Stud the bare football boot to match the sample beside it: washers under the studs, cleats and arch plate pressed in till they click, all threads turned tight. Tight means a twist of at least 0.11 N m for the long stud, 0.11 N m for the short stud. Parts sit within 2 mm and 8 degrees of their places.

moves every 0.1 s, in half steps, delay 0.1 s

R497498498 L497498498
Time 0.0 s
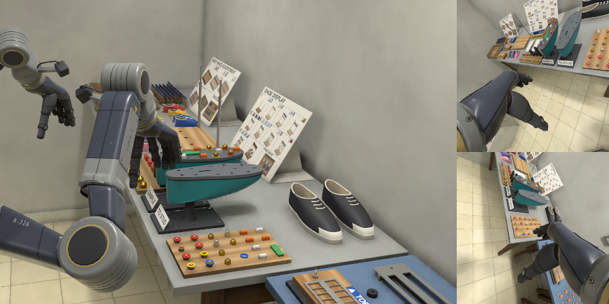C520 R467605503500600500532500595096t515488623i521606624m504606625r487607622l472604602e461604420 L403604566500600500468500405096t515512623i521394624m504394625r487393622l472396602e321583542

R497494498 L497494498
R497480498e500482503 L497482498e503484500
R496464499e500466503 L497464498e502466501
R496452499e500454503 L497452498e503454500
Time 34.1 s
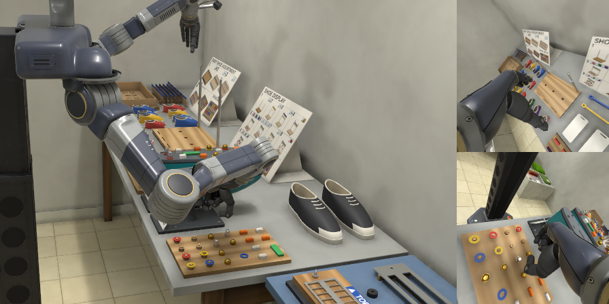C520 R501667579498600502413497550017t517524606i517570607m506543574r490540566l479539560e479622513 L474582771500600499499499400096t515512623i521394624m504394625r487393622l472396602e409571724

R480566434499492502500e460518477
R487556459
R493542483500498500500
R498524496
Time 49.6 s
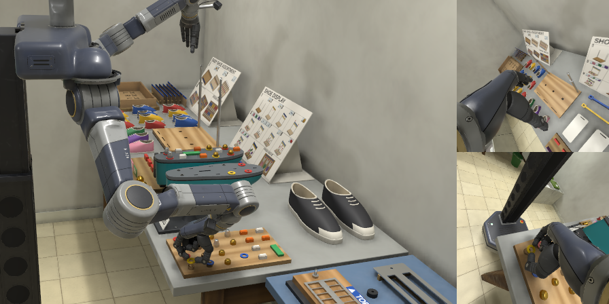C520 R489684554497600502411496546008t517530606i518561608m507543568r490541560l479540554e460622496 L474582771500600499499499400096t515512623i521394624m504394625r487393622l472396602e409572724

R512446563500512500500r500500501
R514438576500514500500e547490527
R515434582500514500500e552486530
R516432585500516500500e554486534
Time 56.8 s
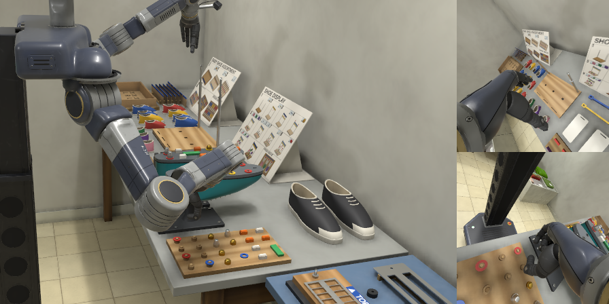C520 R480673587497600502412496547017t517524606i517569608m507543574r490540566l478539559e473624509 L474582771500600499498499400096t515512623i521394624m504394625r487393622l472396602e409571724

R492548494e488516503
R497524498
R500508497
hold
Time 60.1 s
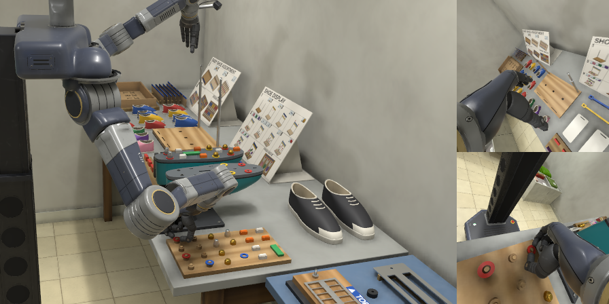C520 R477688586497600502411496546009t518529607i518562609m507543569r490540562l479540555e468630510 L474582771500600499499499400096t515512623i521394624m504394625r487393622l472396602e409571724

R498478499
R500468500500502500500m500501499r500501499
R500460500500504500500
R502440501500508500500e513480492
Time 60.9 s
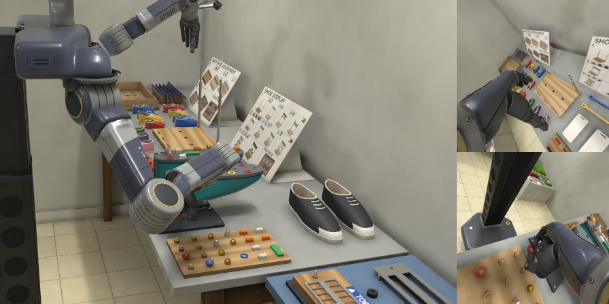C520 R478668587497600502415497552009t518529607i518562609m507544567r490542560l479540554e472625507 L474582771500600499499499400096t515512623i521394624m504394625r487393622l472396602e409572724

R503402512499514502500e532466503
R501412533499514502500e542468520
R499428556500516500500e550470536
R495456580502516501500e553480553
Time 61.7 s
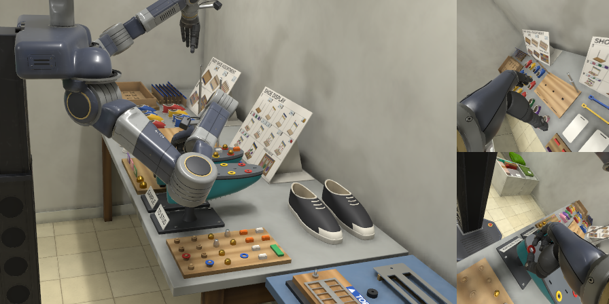C520 R478641610497600502428497569009t518529607i518562609m507544567r490542560l479540554e489614521 L474582771500600499499499400096t515512623i521394624m504394625r487393622l472396602e409571724

R496526519
R496518502
hold
hold
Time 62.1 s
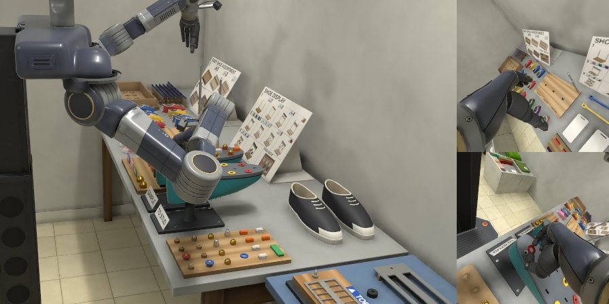C520 R477646617498600502429497571009t518529607i518562609m507544567r490542560l479540554e491616526 L474583771500600499499499400096t515512623i521394624m504394625r487393622l472396602e409572724

R500500497
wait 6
R500500497
hold
hold
hold
R498510496500502500500
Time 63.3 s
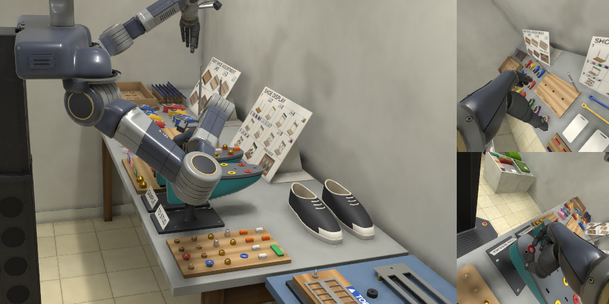C520 R477646617498600503429497571009t518529607i518562609m507544567r490542560l479540554e491616526 L474583771500600499499499400096t515512623i521394624m504394625r487393622l472396602e409572724

R500522497
R498524499
R498518499
R500514497
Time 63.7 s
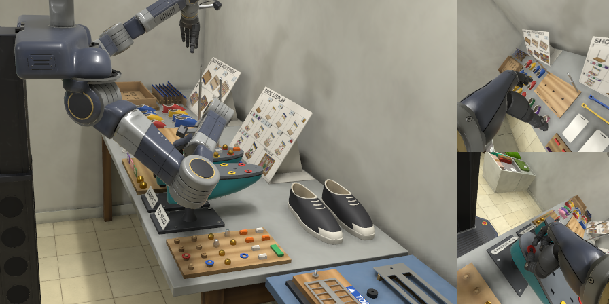C520 R477650617498600502430497571009t518529607i518562609m507544567r490542560l479540554e489618526 L474582771500600499499499400096t515512623i521394624m504394625r487393622l472396602e409572724

R500512497
R500508497
hold
hold
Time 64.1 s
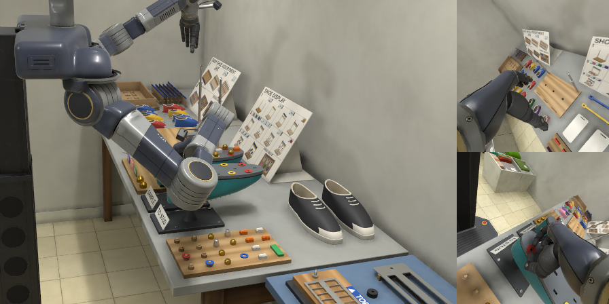C520 R478652617498600503430496571009t518529607i518562609m507544567r490542560l479540554e488619525 L474582771500600499499499400096t515512623i521394624m504394625r487393622l472396602e409571724

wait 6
Rt500501499
Ri500498499
Rt500499500i500501500
Rt500498500i500502500
Rt500496501i500504500
Rt500494502i500505500
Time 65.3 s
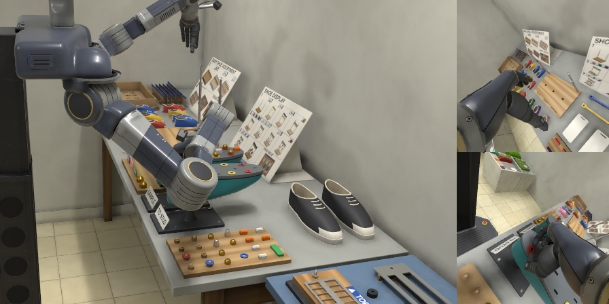C520 R478652617498600502430497571010t518529607i518563608m507544567r490542560l479540554e488619525 L474583771500600499499499400096t515512623i521394624m504394625r487393622l472396602e409572724

Rt499493501i499508500m500499503r500500502l500500502
Rt499493501i499505500m500499505r500498503
Rt499495499i499502499m500499505r500499504l500500503
Rt499497499m500500504r500499503
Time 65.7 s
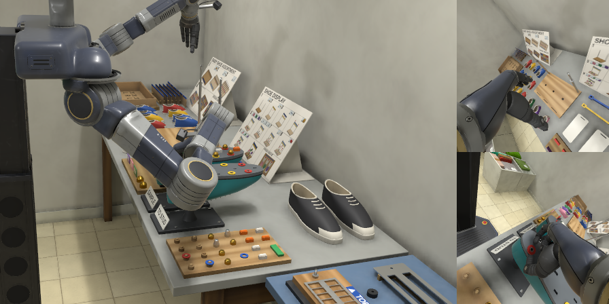C520 R478652617498600502430497571019t517523607i518570608m507543570r490541562l478540556e488619525 L474582771500600499499499400096t515512623i521394624m504394625r487393622l472396602e409571724

Rt499498499r500500502l500500502
R497498498t500503500r500500502
R497494498
R498482496l500499501
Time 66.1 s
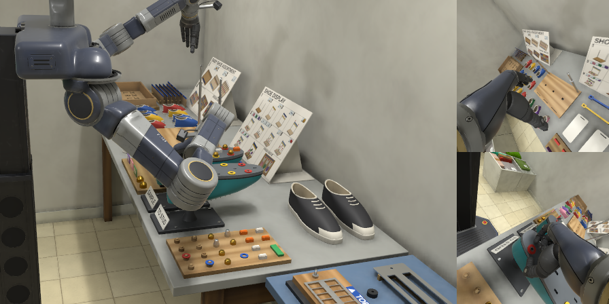C520 R478652617498600502430497571021t516521606i517570608m507543574r490540565l478540558e488619525 L474583771500600499499499400096t515512623i521394624m504394625r487393622l472396602e409572724

R500468493t500502500
R504470471500496500500l501499501e503482482
R507478441502492501500e487486459
R510492414500488500500
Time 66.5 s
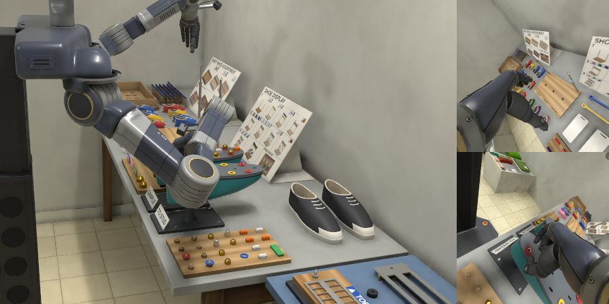C520 R478647615498600502429497570017t517524607i517570608m507543574r490540566l478539559e489617524 L474583771500600499499499400096t515512623i521394624m504394625r487393622l472396602e409571724

R513506399500486500500
R514530397499484502500
R513550403499484502500e447514447
R511564412499484502500e449512454
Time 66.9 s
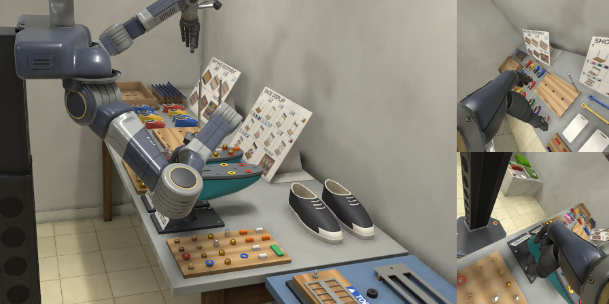C520 R481649595498600503423496563017t517524607i517570608m507543574r490540566l479539560e480618510 L474582771500600499499499400096t515512623i521394624m504394625r487393622l472396602e409571724

R510572417498484499500e451512462
R511576419498484499500e455512470
R510574421500484500500e460510477
R510574428500486500500e467508484
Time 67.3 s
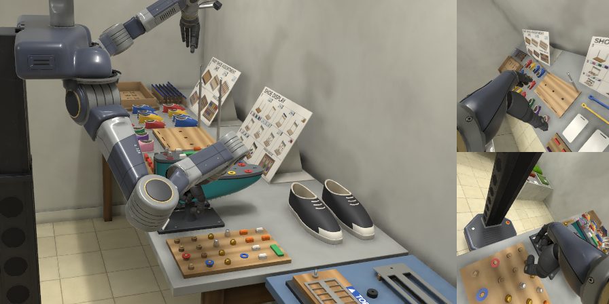C520 R484664576497600502416496554017t517524607i517570608m507543574r490540566l479539560e468621501 L474582771500600499499499400096t515512623i521394624m504394625r487393622l472396602e409571724

R507574439498488499500
R505562462498492499500
R502544484
R500522497
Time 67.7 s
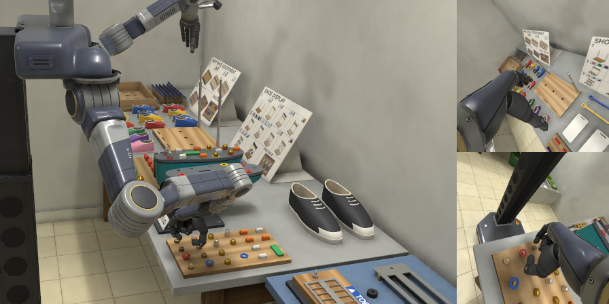C520 R485679564497600502411496546017t517524607i517570608m507543574r490540566l479539560e461624499 L474582771500600499499499400096t515512623i521394624m504394625r487393622l472396602e409571724

R498506499
R498500499
hold
hold
hold
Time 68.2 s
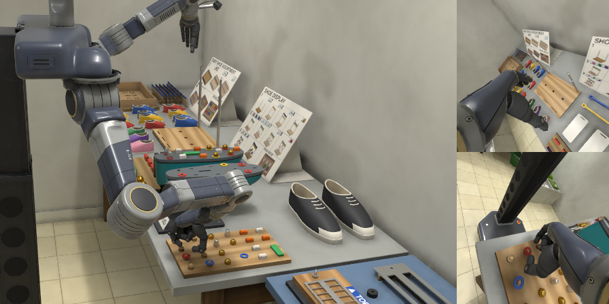C520 R486682563497600502411497546017t517524607i517570608m507543574r490540566l479539560e461625499 L474582771500600499499499400096t515512623i521394624m504394625r487393622l472396602e409571724

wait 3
R496514502
R493526503
R494528501
R498522499
R498512499
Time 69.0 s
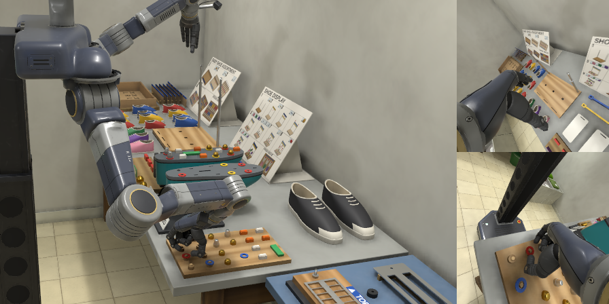C520 R485687564497600502411496546017t517524607i517570608m507543574r490540566l479539560e460626500 L474582771500600499499499400096t515512623i521394624m504394625r487393622l472396602e409571724

hold
R498500499500500500500
hold
R498498499t501504500i501496500
Ri501495500
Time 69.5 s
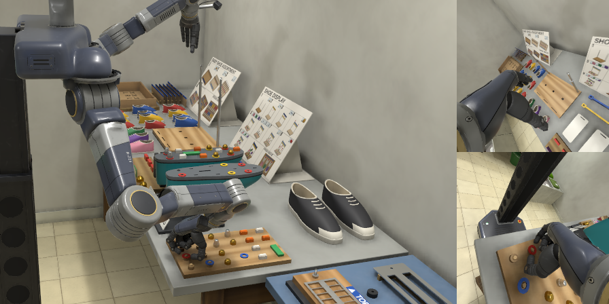C520 R485688564497600502411496546017t517525607i517570608m507543574r490540566l479539560e460627501 L474582771500600499499499400096t515512623i521394624m504394625r487393622l472396602e409571724

Ri500495500
Rt500502500i500495500
Rt500502500i500495500
Rt500502500i501495500
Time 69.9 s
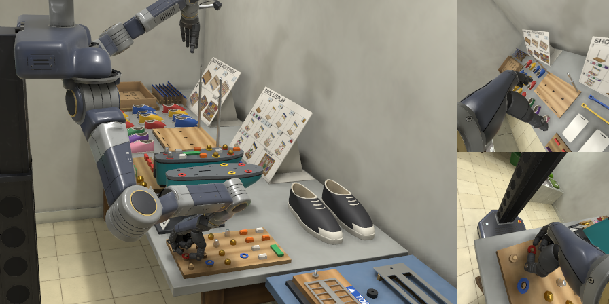C520 R485688564497600502411496546010t517529607i518563608m507543574r490540566l479539560e460627500 L474582771500600499499499400096t515512623i521394624m504394625r487393622l472396602e409571724

Rt500501500i500499500
Rt500501499i500498499m499500499r500500499l500500499
Rm500500497r500500497l500500497
Rt501503498i501496498
Rm500500497r500500497
